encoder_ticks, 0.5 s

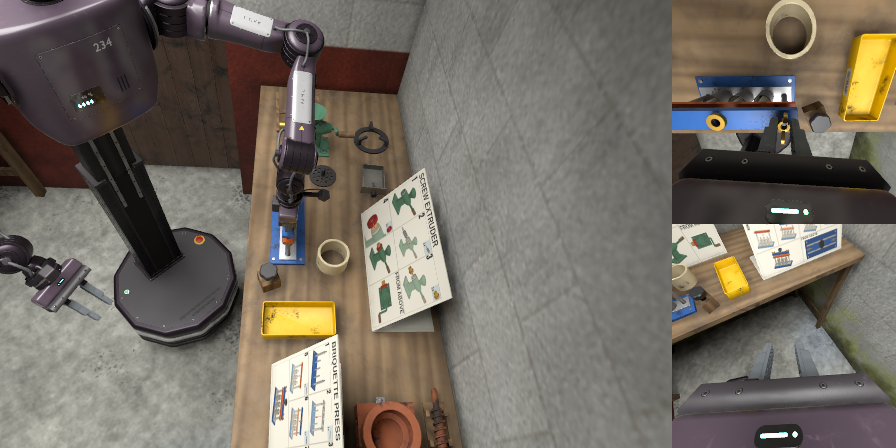R joints 18 92 -84 130 20 -21 -119, 354 -266 216, 66 26 -71, 38 -93 0, 31. L joints 76 45 -100 92 -70 -11 -4, 472 219 192, 0 0 -100, 64 -77 0, 17. Torso joints 930. Base. Camera 906 -223 1162, -30 47 -83, 73 67 12
2252,3094,1087,3531,2279,1809,697,31,2913,2558,915,3095,1246,1926,2002,17,930,0,0,2048

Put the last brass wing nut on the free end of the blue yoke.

2252,3093,1087,3530,2278,1809,697,31,2905,2557,912,3091,1257,1919,1999,0,930,0,0,2048
